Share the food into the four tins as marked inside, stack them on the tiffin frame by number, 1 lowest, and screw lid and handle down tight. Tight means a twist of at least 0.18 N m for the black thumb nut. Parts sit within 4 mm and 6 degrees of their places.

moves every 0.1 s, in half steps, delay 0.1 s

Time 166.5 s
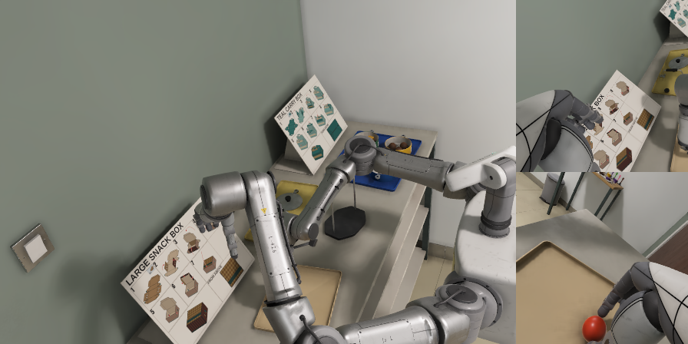C534 R477792496500600500458500409016t515528635i517573636m507547580r489543571e552721573 L450687458500600501551500414104t509510633i525388635m506387635r489387631e494698384

Rt500501499i500497499
Rt500503498i500494498m500500498r500500498
Rt500504499m500500496r500500497
Rt500506499i500494499r500500497
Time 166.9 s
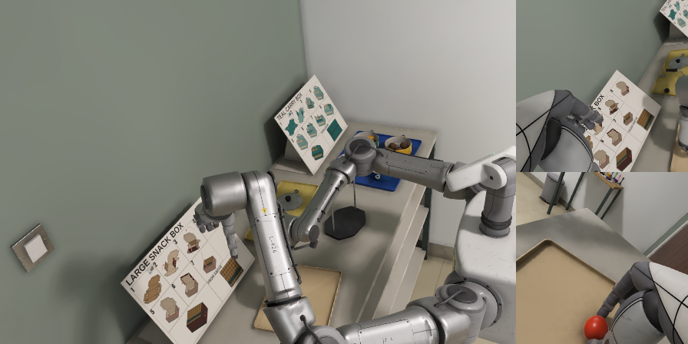C534 R477792496500600500458500409016t515527634i516571635m507547579r489543570e552721573 L450687458500600501551500414104t509510633i525388635m507387635r489387631e494698384

R503498503t500506499m500500497r500500497
R504498505t500505499m500500497r500501498
Rt500505499i501495499r500501498
hold
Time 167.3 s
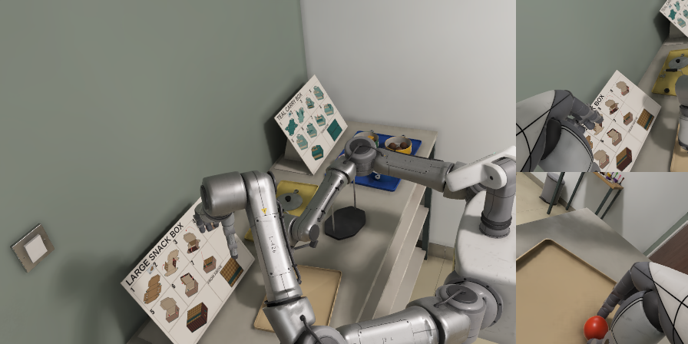C534 R477792497500600500458500409015t515528634i516571636m507547574r489544566e552721574 L450687458500600501551500414104t509510633i525388635m507387635r489387631e494698384

hold
R504474500
R505448502
R513422516
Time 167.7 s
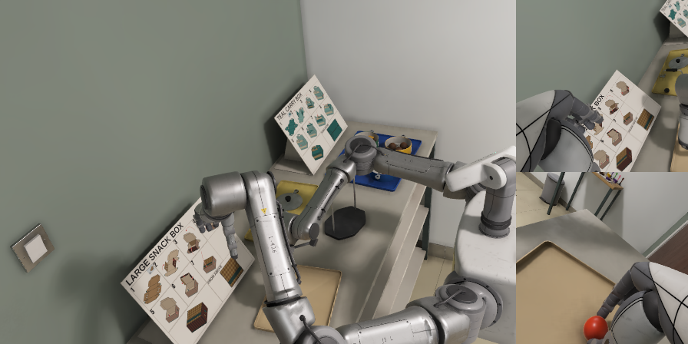C534 R477789497500600500458500409015t515528634i516571636m507547574r489544566e553720574 L450687458500600501551500414104t509510633i525388635m506387635r489387631e494698384

R527412534e529452527
R540410553500498500500
R548420567
R554430577499498498500
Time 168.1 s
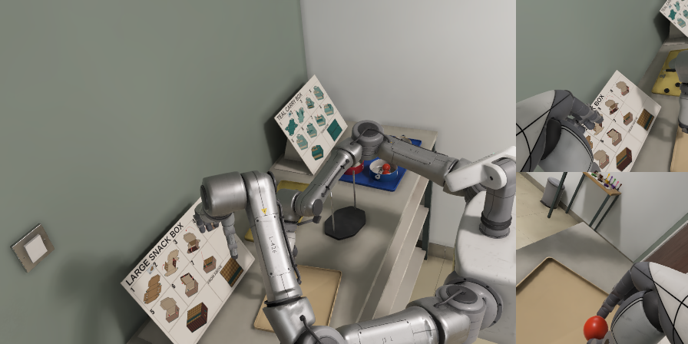C534 R483772505499600500458500409015t515528634i516571636m507547574r489544566e559710580 L450687458500600501551500414104t509510633i525388635m506387635r489387631e494698384

R557436580499498498500e565476557
R558442582e568476554
R558442582e568480549
R559442584501498497500e570486547
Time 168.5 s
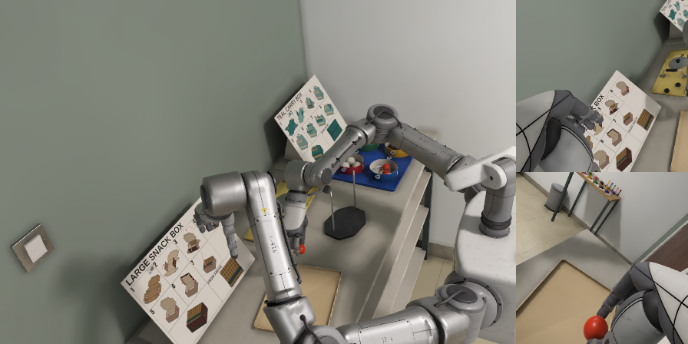C534 R494759521499600500459500409015t515528634i516571636m507547574r489544566e573704592 L450687458500600501551500414104t509510633i525388635m506387635r489387631e494698384

R562442585501496497500e570488542
R560444586e570488538
R559444584499498498500e569490534
R562446585499498498500e569490530
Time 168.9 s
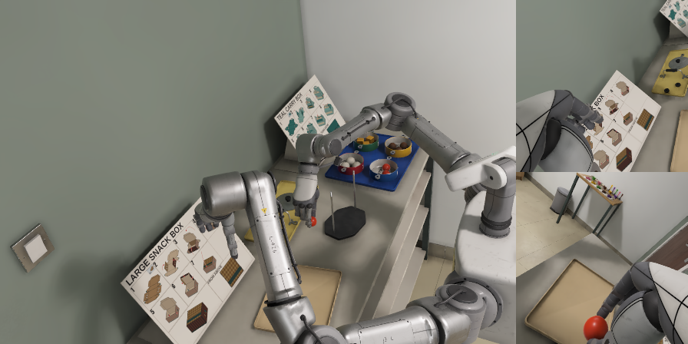C534 R507746541499600500461500408015t515528634i516571636m507547574r489544566e593700604 L450687458500600501551500414104t509510633i525388635m506387635r489387631e494698384

R562452587499496498500e570494527
R564462590e569498525
R565472592501498497500e568504523
R567482593501498497500e569508521
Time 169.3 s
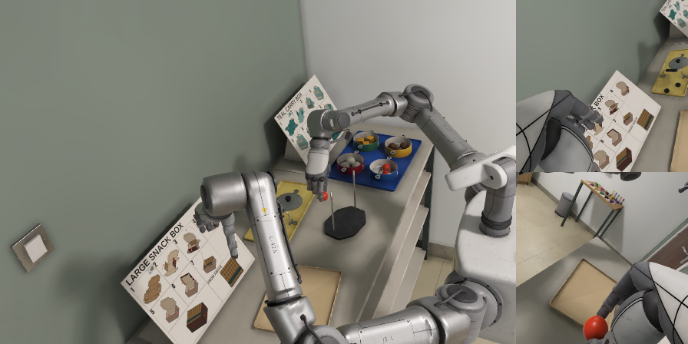C534 R518739557499600499462499407015t515528634i516571636m507547574r489544566e605699608 L450686458500600501551500414104t509510633i525388635m506387635r489387631e494698384

R568492595e569512519
R566498596501498497500t500505499e567510515
R566500596500496500500t499505499e559510512
R568500595t499505499e556510509
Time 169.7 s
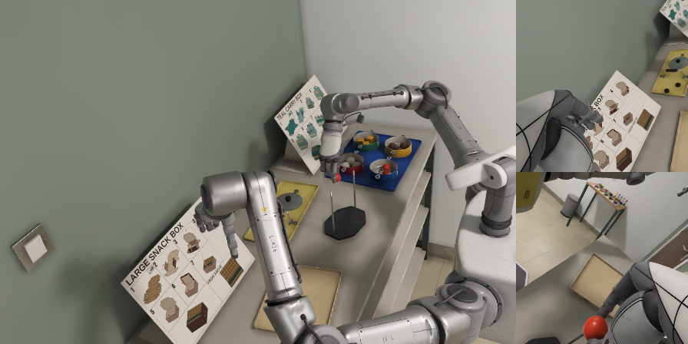C534 R533737579499600500464499407015t515528634i516571636m507547574r489544566e624701613 L450686459500600501551500414104t509510633i525388635m506387635r489387631e494698384

R568498595501498497500t499505499e554508505
R568496595501498497500t499505499e549508503
R566496596t499505499e542508502
R566506594501498497500t499505499e539510501
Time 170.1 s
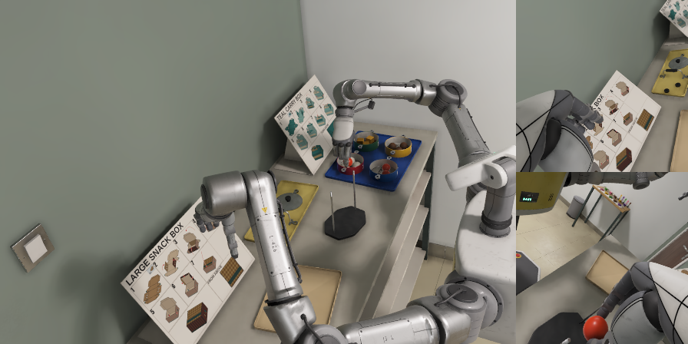C534 R547736598499600500465499406015t515528634i516571636m507547574r489544566e636703614 L450686459500600501551500414104t509510633i525388635m506387635r489387631e494698384

R565516592501498497500t499505499e533510501
R564530590t499505499e530510500
R562544587502498499500t499505499
R558558582502496499500t499505499
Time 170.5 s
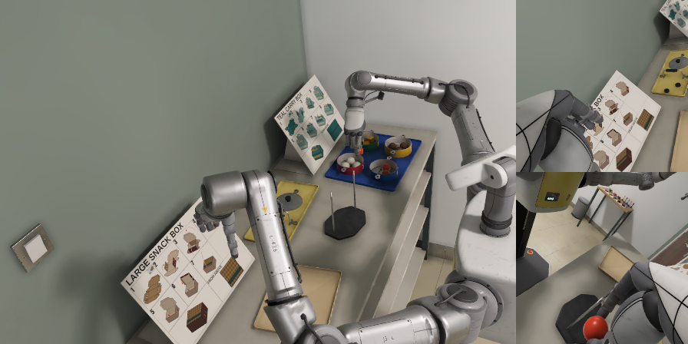C534 R559742617499600500467499406015t515528634i516571636m507547574r489544566e645705614 L450686459500600500551500414104t509510633i525388635m506387635r489387631e494698384

R554566577t499505499
R553570573t499505499
R551572570502498499500t499505499
R550574568t499505499
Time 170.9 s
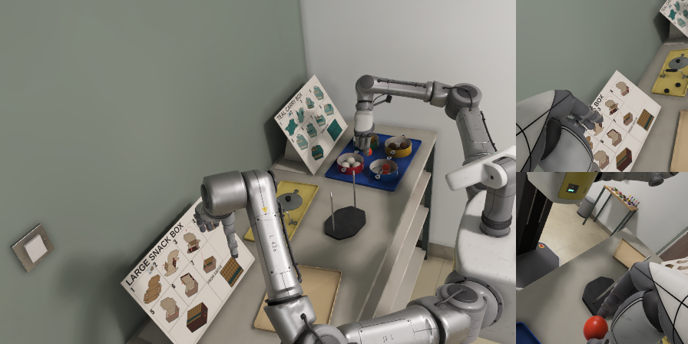C534 R569755631499600500468499405015t515528634i516571636m507547574r489544566e648708614 L450686459500600500551500414104t509510633i525388635m506387635r489387631e494698384

R549576566t499505499
R546576563502498499500t499505499
R541574556t499505499e480524510
R529562538t499505499
